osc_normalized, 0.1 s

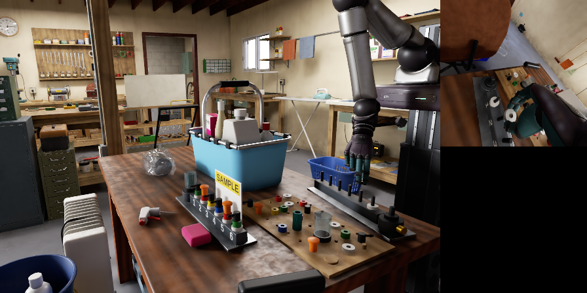R 383 72 119, 0 0 -100, 85 53 0, 23, tips 15 24 125, 23 60 126, 7 62 125, -10 43 56, -22 42 51. Base. Camera 1165 652 435, -44 -87 -22, -89 45 -3

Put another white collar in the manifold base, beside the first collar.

[0.007, 0.002, -0.032, 0.000, 0.000, 0.000, 0.84, 0.000, 0.000, 0.000, 0.000, 0.000, 0.000, 0.000, 0.000, 0.000, 0.000, 0.000, 0.000, 0.000, 0.000, 0.000, 0.000, 0.000, 0.000]
